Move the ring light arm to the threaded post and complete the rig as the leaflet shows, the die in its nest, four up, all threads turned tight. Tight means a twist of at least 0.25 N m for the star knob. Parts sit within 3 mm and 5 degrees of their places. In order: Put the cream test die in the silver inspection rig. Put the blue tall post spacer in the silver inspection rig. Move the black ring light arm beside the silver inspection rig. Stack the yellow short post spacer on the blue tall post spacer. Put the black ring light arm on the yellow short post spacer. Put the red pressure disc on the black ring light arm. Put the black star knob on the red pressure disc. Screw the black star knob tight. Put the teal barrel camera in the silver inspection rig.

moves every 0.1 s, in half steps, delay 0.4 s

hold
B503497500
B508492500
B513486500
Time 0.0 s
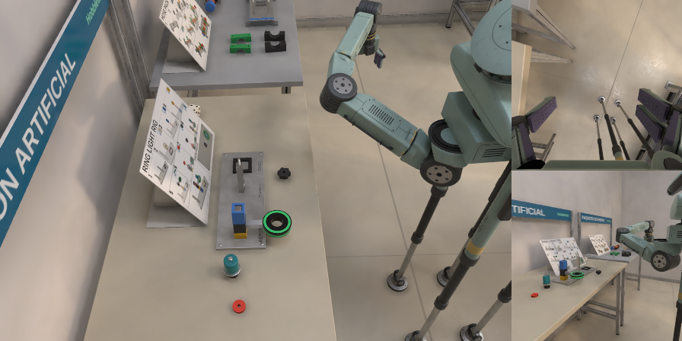C548 R588746598504600508596494528120e552706512

B513487500
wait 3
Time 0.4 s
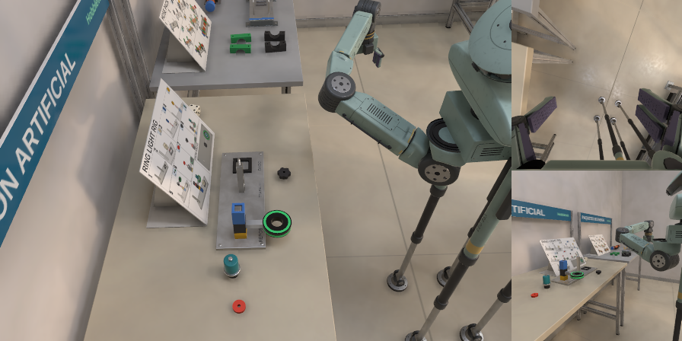C548 R586746601504600508596494528120e549706515

hold
hold
hold
hold
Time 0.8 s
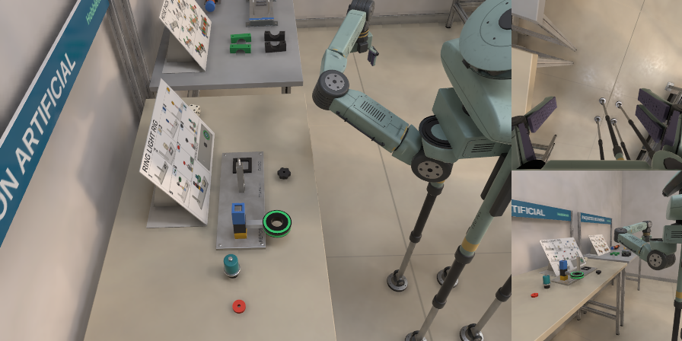C548 R584746602504600508596494528120e547706516

R472496496505494504460
R440494489508488509460
R410494482512484512460
R397500480514482515460
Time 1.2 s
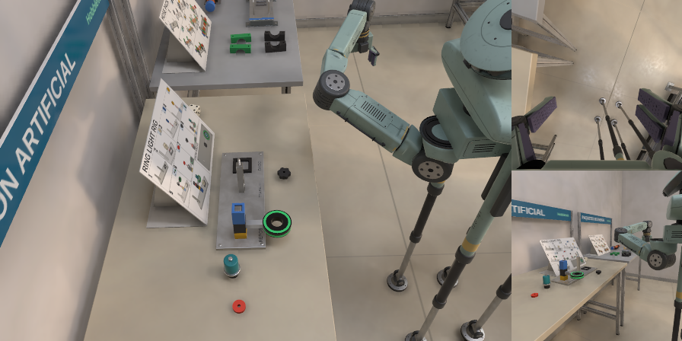C548 R584746602504600508596494528120e547706516

R388506480515482517460
R387508479515482517465
R387506479514480515500
R384506478515480517500
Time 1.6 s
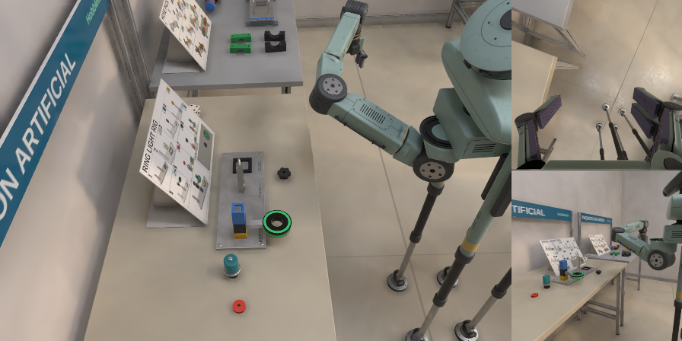C548 R567745599495599515593499538101e542704506

R387508479515480517500e483510447
R387510479515480517500e484514449
R388510480515480517500
R387510479513480518500
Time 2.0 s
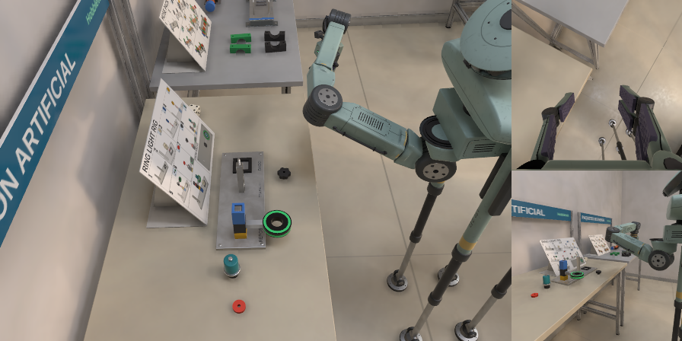C548 R544747596482595524586504550066e537704494

R386510477513480518500
R386510477515480517500
R390508479515482517500
R387508479516480519500
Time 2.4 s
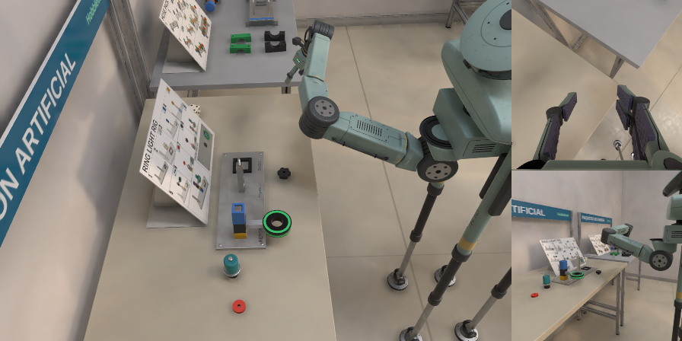C548 R521749592467590530578508563066e534707484

R384510478516480519500
R387512479515480517500
R385510480515480517500
R387510482515480517500
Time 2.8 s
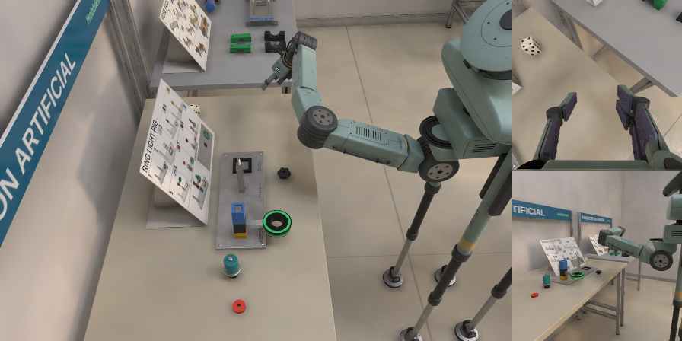C548 R497750587452582533567510574066e533709477

R389510482516482519500
R387512482516482519500
R385514483515482517500
R387512486515482517500
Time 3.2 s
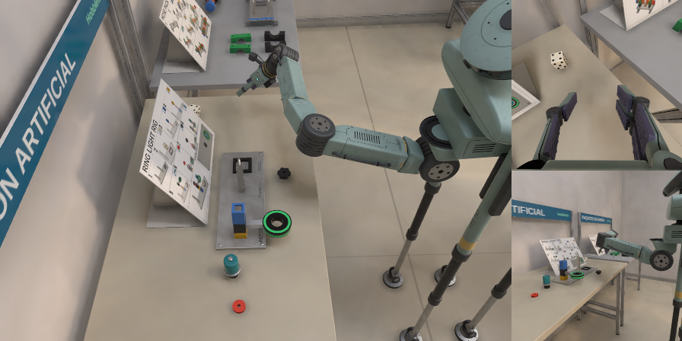C548 R474753583439572533555508583066e531714475

R391514488515482517500
R401514494514484515500
R420514499512488512500
R444512503510492508500
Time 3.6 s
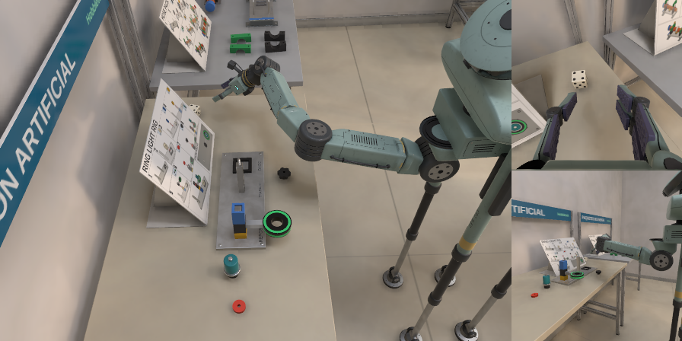C548 R450755580427561531543505590066e530721478

R470506504506496506500
R490502503502498503500
R499500503
hold
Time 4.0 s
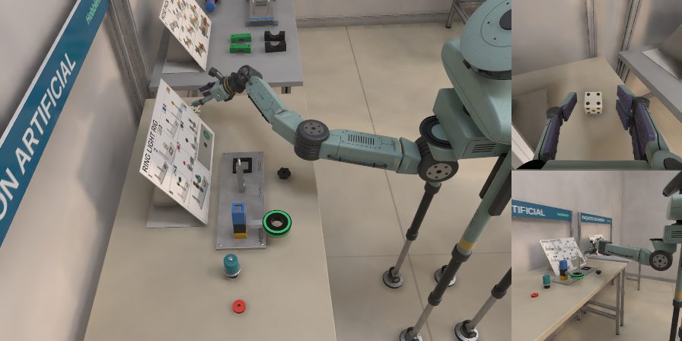C548 R433758579420553529534500594066e530727485

hold
hold
R496520500500502500500
R488540500500504500500
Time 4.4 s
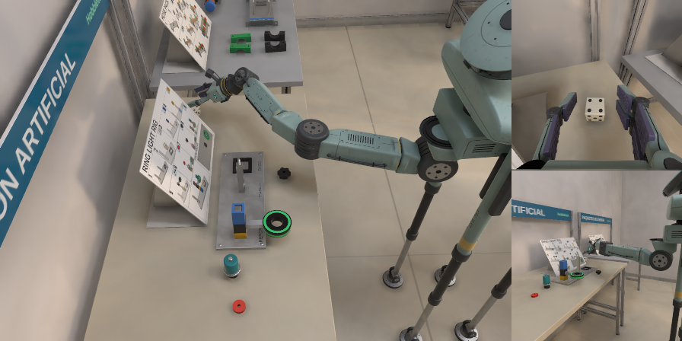C548 R431758579419552529533500594066e530727486

R482554501
R481552504500502500500
R487542505
R492530502
R496516500
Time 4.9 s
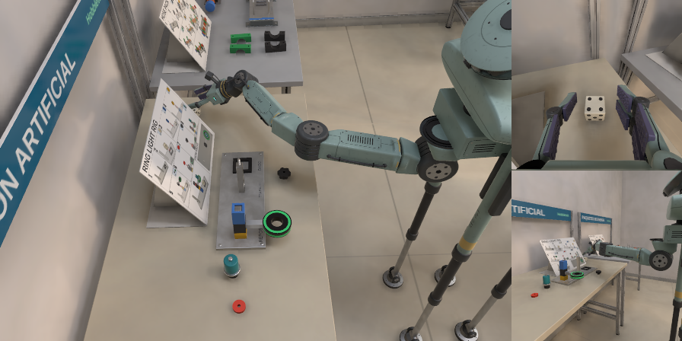C548 R430763580420552530535500594066e530731487

hold
hold
R500500500500500500460
R500500500500500500460
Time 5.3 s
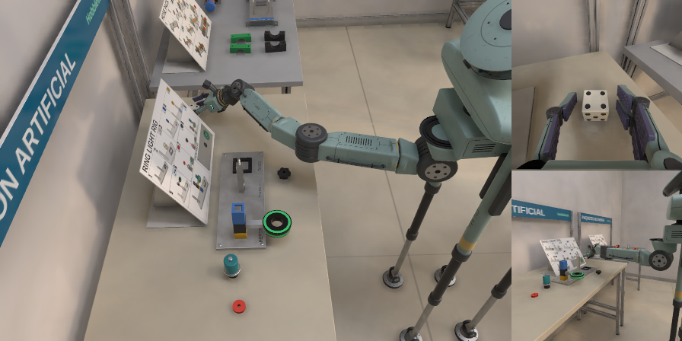C548 R427772580420552530535500594066e531735490

R500500500500500500460
R500500500500500500460
R500500500500500500460
R500500500500500500460
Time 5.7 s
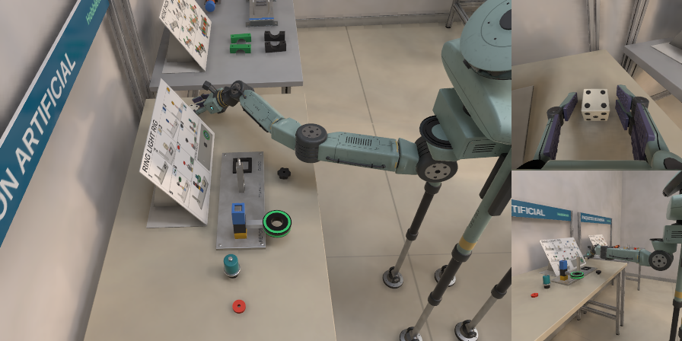C548 R427772580420552530535500594058e531735490

hold
hold
hold
hold
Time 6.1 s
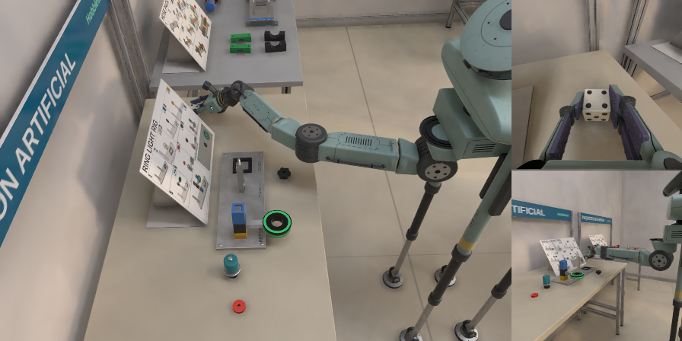C548 R427772580420552530535500594040e531735490

hold
hold
R516478507
R536454506500498500500
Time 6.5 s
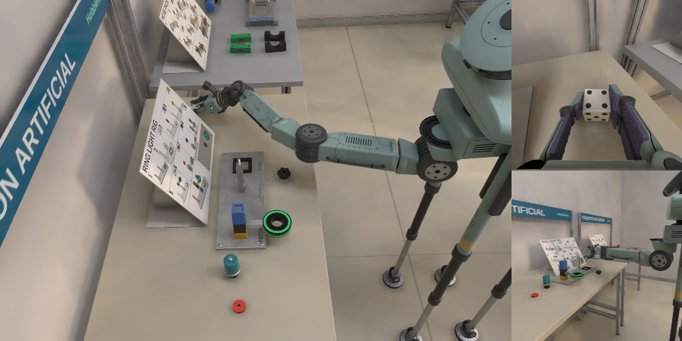C548 R427772580420552530535500594039e531735490

R561440485500494500500
R574448456500490500500
R576462429500488500500e495460405
R570476414499488498500e501464404
R565484398499486498500
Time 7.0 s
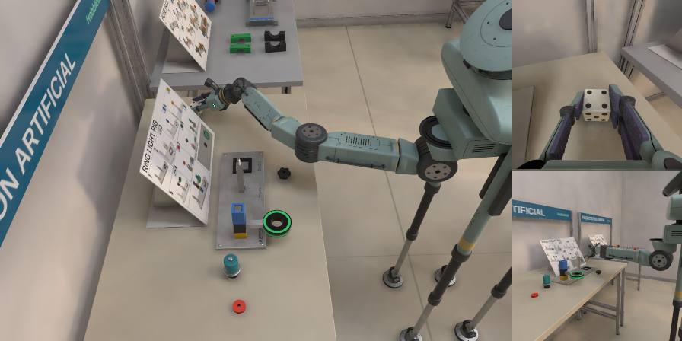C548 R432766581419551530535500594039e530730485

R560490394499486498500
R556494395499486498500
R554498396499486498500
R550502393499484498500e524486416
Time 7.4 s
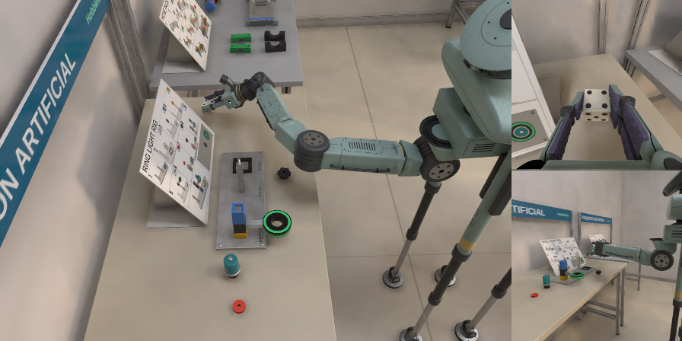C548 R449758563417551522526500597039e530724464

R550502393499484498500e530482417
R551502390499484498500e534484417
R552504392499486498500e539492416
R550506396500486500500e542492422
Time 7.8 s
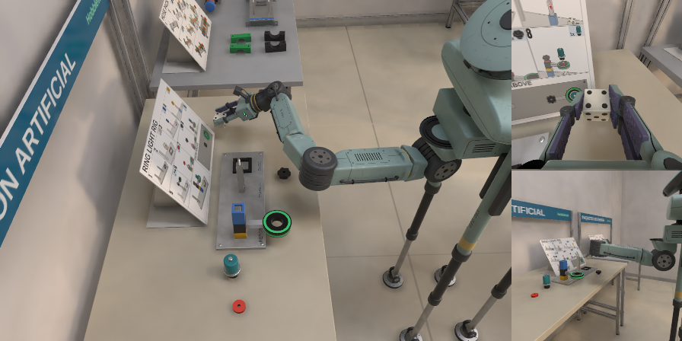C548 R460757542415551515517500599039e533721445

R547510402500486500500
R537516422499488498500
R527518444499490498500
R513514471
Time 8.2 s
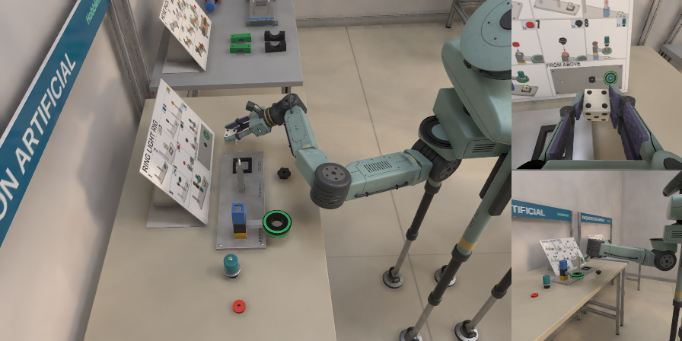C548 R470758522414551507509500600039e541719428

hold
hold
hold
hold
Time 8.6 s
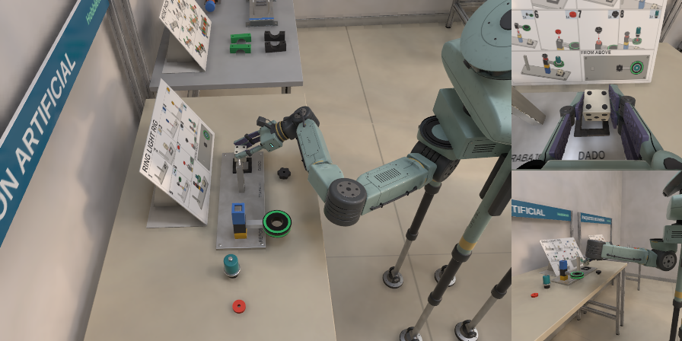C548 R476761508414551501501500600039e546720419

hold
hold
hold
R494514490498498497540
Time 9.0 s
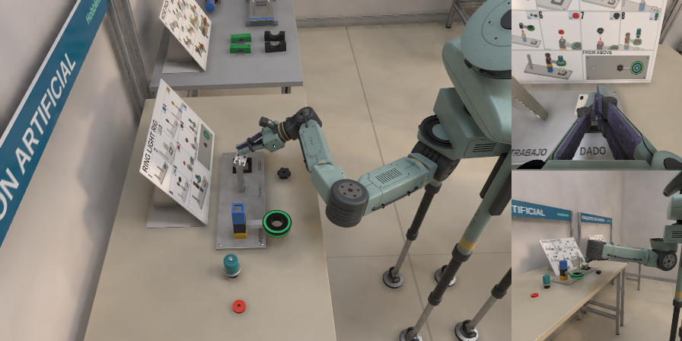C548 R477760509414551502502499600000e546720419

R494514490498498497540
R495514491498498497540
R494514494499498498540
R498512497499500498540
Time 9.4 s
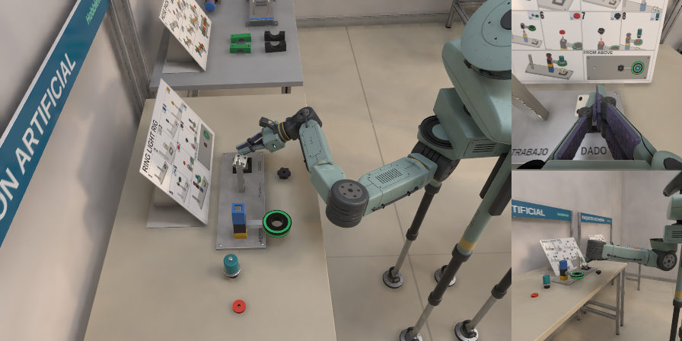C548 R477759508414551501501499600003e546720419

R500510496499500498540
R500508496499500498530
hold
hold
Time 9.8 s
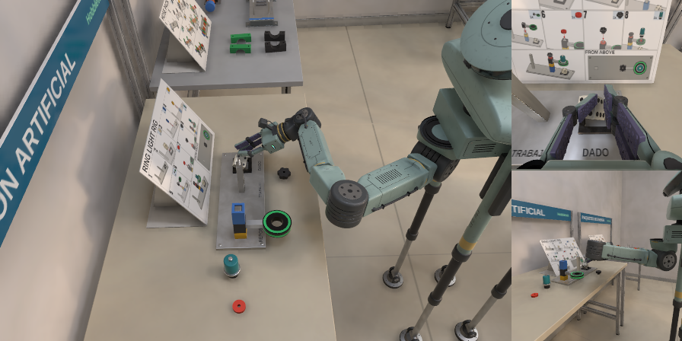C548 R477760508414551501501500600034e546720419

hold
hold
hold
R498504501502506499500
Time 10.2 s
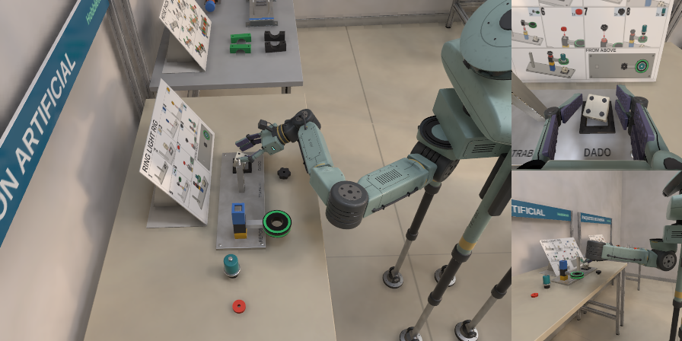C548 R476761507414551501501500600068e547720419

R498506501503512501500
R499506498504516502500
R500506500505518504500
R498508501505518504500
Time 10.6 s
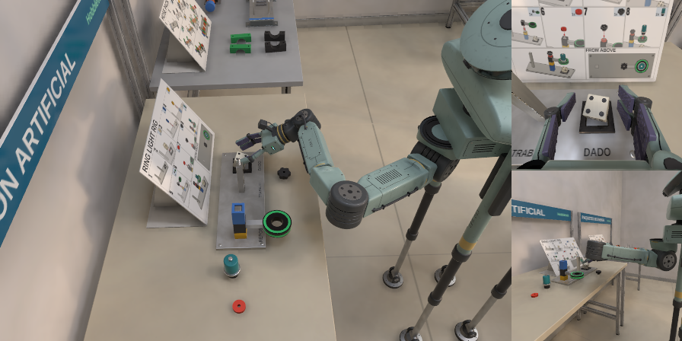C548 R476761508414551502502500600070e547720418

R497508499504518502500
R499506498504516502500
R500506500504516502500e522508475
R500514500502510503500
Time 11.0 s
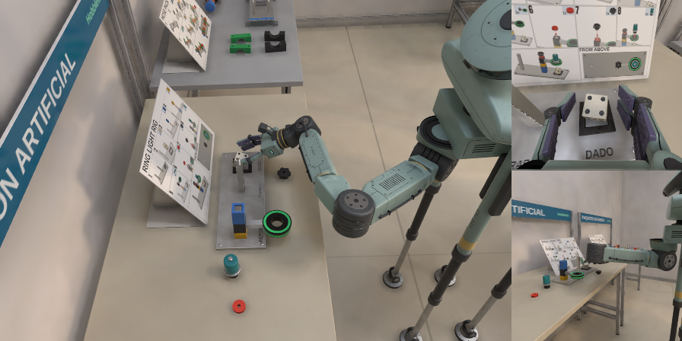C548 R476763508414549514514497599070e551723412

R500518500501506502500
R500514500
hold
hold
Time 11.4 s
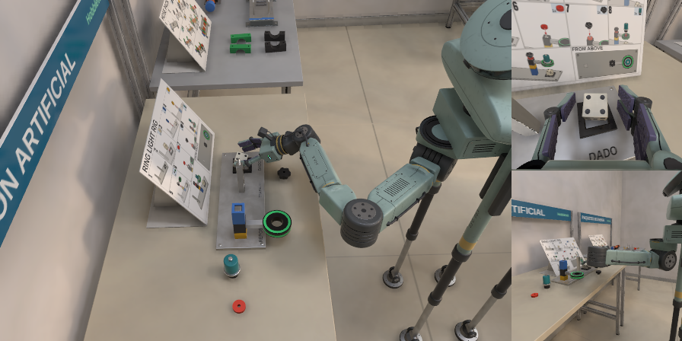C548 R476765508415547524525495597070e555726407

R501500502500500500460
R501500502500500500460
R500500500500500500460
R500500500500500500460
R500500500500500500460
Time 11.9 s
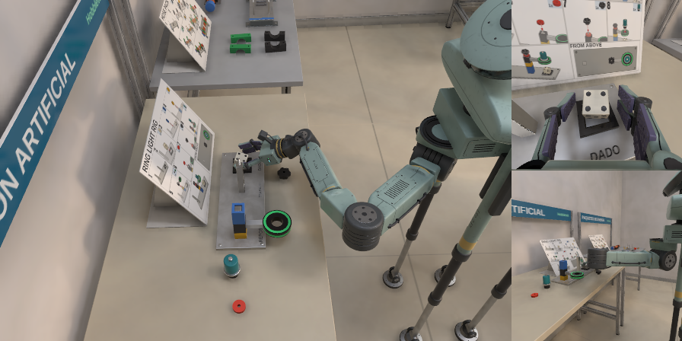C548 R476766507415547525525495597070e555727407

R500500500500500500460
R500500500500500500460
R500500500500500500490
R500500500500500500490
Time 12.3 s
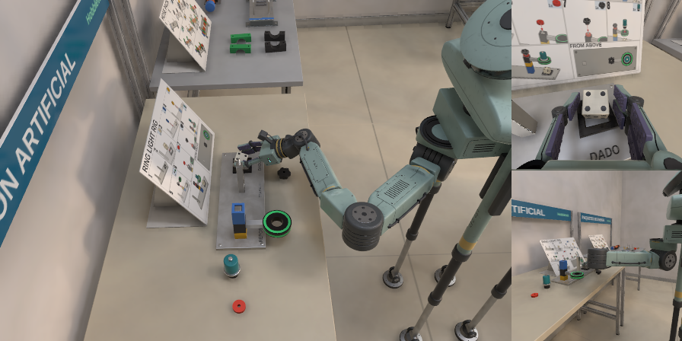C548 R476766508415547525525495597047e555727407

R500500500500500500490
hold
hold
hold
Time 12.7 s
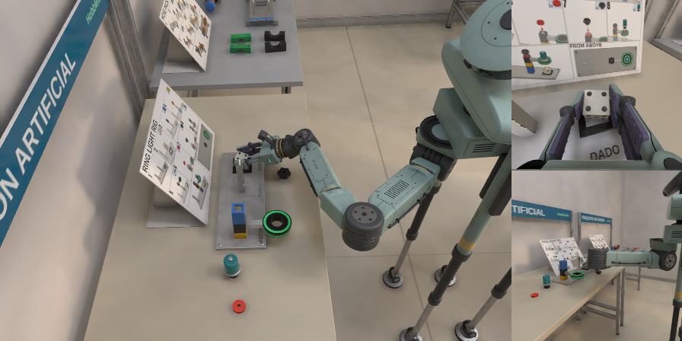C548 R476766507415547525525495597040e555727407

hold
R500490500499498498500
R500482500498496497500
R498482501499494494500e493470511
R498490501497490490500
R500496500496484486500
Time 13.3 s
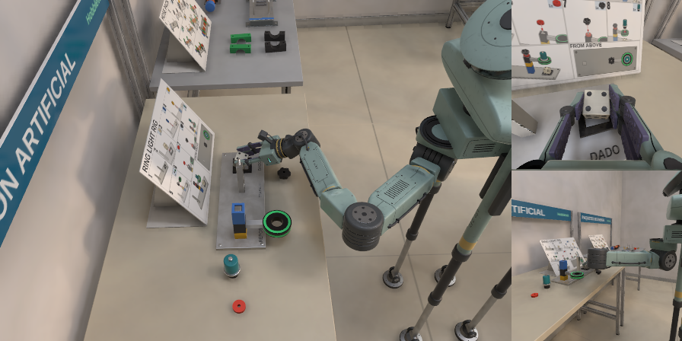C548 R476766507415547524525495597039e555727407

R500496500493480481500
R500496500492478479500
R501496502492480479500
R501500502494482482500
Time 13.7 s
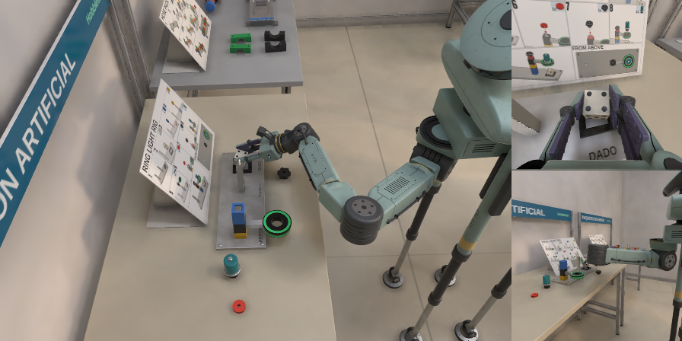C548 R476763508417552519520496598039e553721411

R500498500496488489500
R500498500499494494500
hold
hold
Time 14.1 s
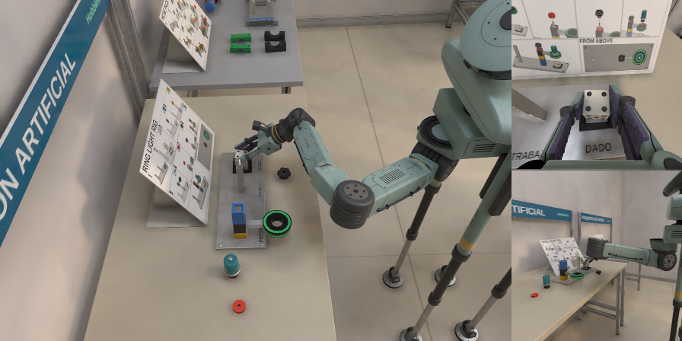C548 R476763508424564504505499600039e547715419

hold
hold
hold
hold
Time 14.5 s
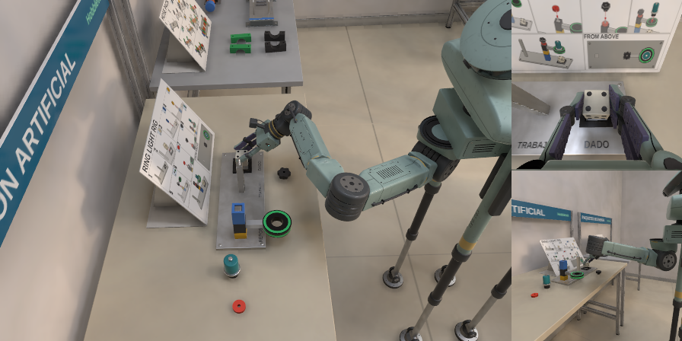C548 R476763508426567501501500600039e546715421

R500506500499498503500
R500510500499496505500
R500514500500496507500
R500512500500498507500
R500514500
R500514500
R500514500
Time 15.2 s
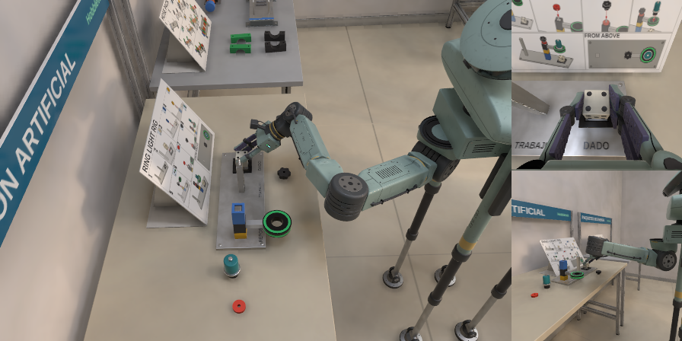C548 R476764508424565499499500600039e546716421

R499518498500498500521
hold
R497506499
hold
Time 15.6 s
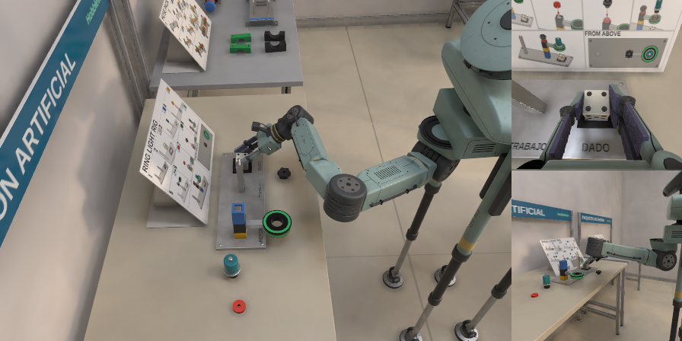C548 R476766508423563498498501600039e545717422

hold
hold
hold
hold
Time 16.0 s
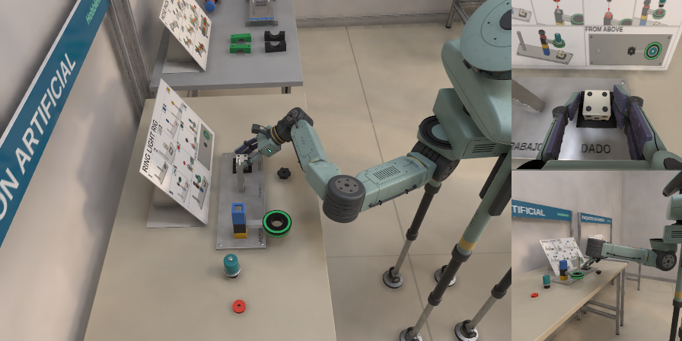C548 R476769508423563498498501600060e545718422

R524490497
R548478490500502500497
R564462471e536470462
R567454448499502503500e555466444
R555454428e574468428
R540458415499500503500
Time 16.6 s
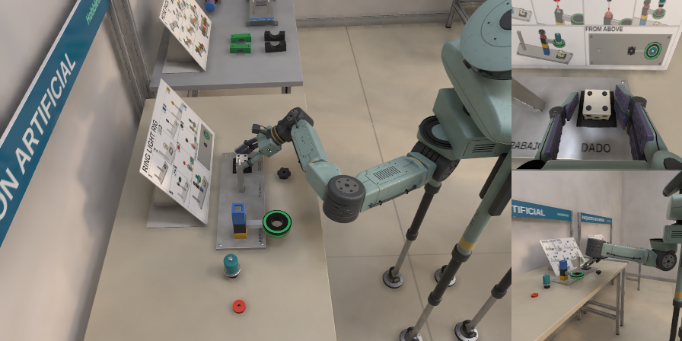C548 R479767507423564498498500600060e546717420

R526458403
R515460400501500502500
R506462396
R501466400499500503500
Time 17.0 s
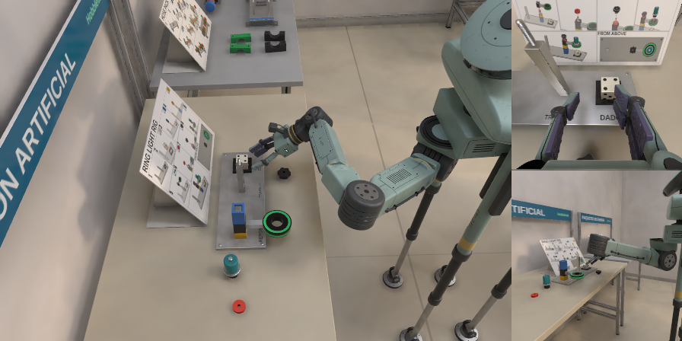C548 R491758496422562499499501600057e560711406

R497468397e605506449
R494468396499502503500
R490466394
R487470396
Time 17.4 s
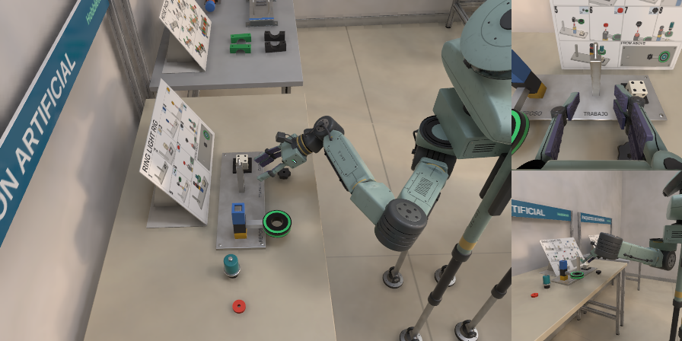C548 R493750475421561500499500600057e581712392

R479476403499500503500
R471482412e547512488
R467490436499500503500
R469500463
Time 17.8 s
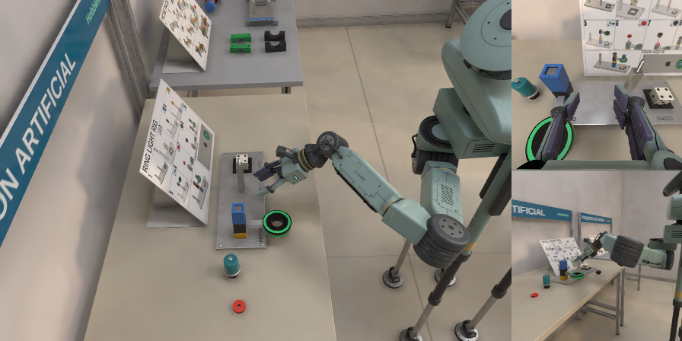C548 R492744454420560500501500600057e600715384

R480504486501500502500
R491502496
hold
hold
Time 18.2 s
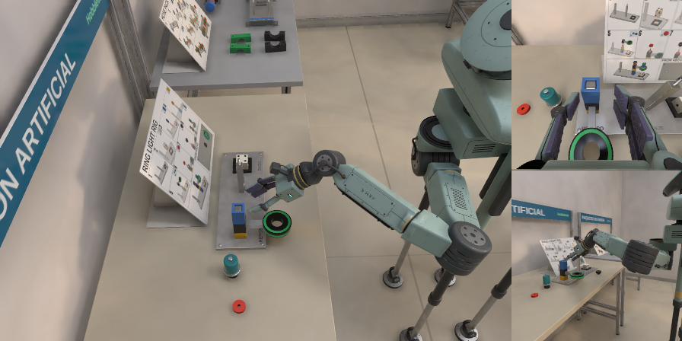C548 R486740439419559501501500600057e605717383

hold
R487512498
R474526499498500501500
R467534499
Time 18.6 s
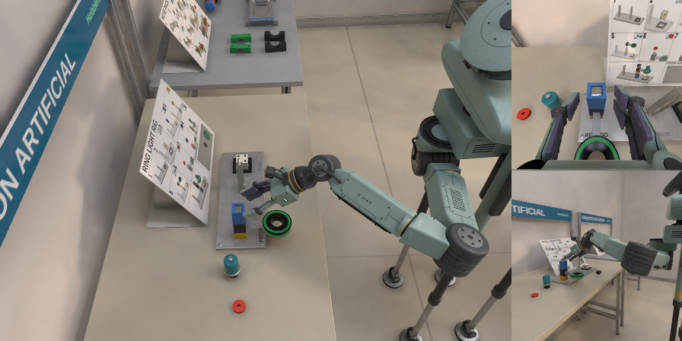C548 R484741438419558501501500600057e605718383

R469532500
R476524498
R481520500
R488510500
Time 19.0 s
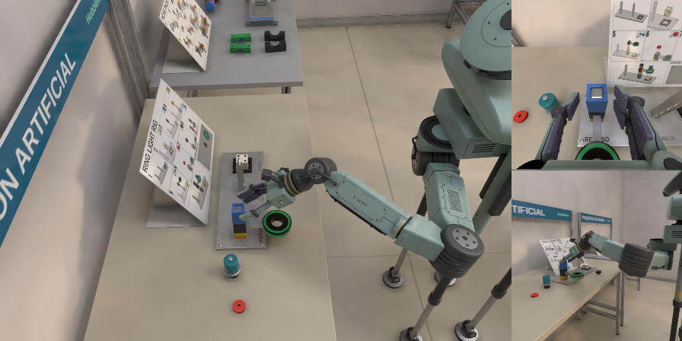C548 R480745438419558501501501600057e601720383

hold
hold
R500500500500500500460
R500500500500500500460
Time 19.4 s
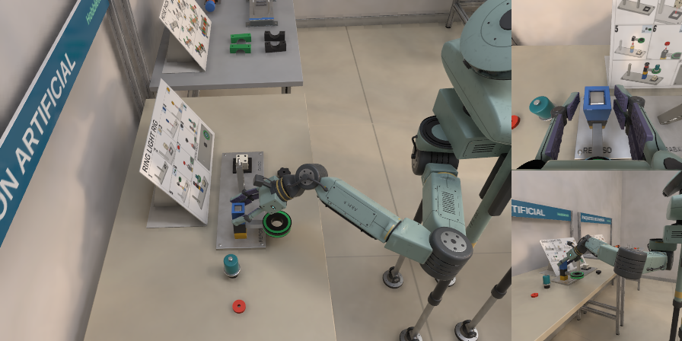C548 R475749437418558500501501600057e598723383

R500500500500500500460
R500500500500500500460
R500500500500500500460
R500500500500500500464
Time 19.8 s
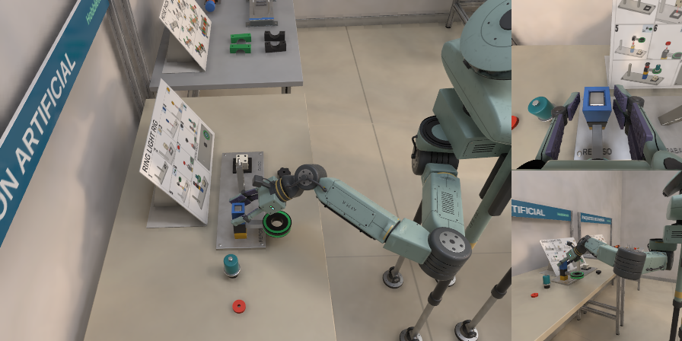C548 R475749437418558500501501600050e598723384

hold
hold
R500496500
R501480502499500498500
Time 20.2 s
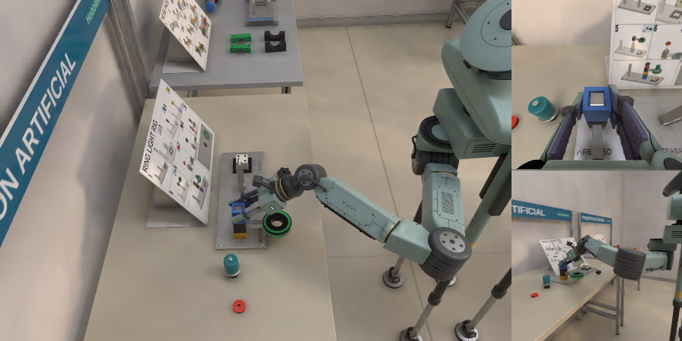C548 R475749437418558500501501600036e598723384

R501456502498500497500
R501432502
R499420505e496448512
R500432535e481448518
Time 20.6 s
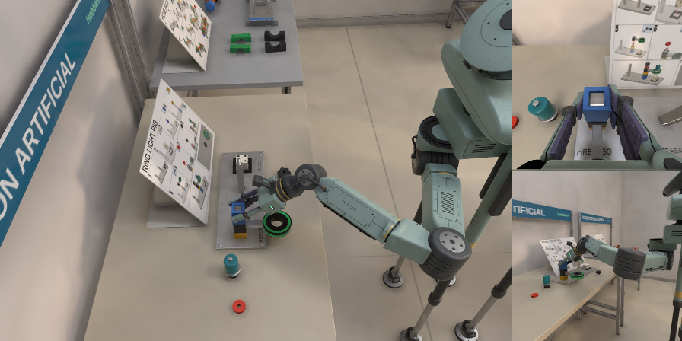C548 R475748438419558500501501600036e597722384

R500448570
R499468592500498500500
R498476599
R498482599
